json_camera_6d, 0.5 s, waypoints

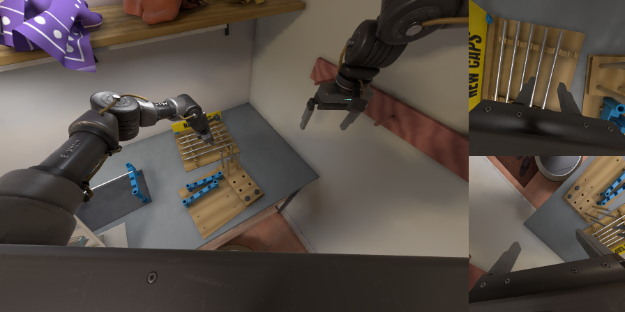R 265 -92 473, 0 57 82, -100 -2 1, 110. L -127 -87 859, 15 31 94, 41 84 -35, 44. Base. Head 1 54. Camera 776, 0 -57 -82
{"right": {"position": [0.265, -0.092, 0.473], "rotation": [-0.022, 0.824, -0.566, -1.000, -0.018, 0.014], "gripper": 0.110}, "left": {"position": [-0.127, -0.087, 0.859], "rotation": [0.900, -0.436, -0.004, 0.408, 0.845, -0.346], "gripper": 0.044}, "base": [0.000, 0.000, 0.000], "head": [0.025, 0.950]}

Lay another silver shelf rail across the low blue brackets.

{"right": {"position": [0.264, -0.092, 0.473], "rotation": [-0.023, 0.824, -0.566, -1.000, -0.018, 0.014], "gripper": 0.110}, "left": {"position": [-0.143, -0.032, 0.927], "rotation": [0.902, -0.431, -0.015, 0.401, 0.851, -0.340], "gripper": 0.034}, "base": [0.000, 0.000, 0.000], "head": [0.025, 0.950]}
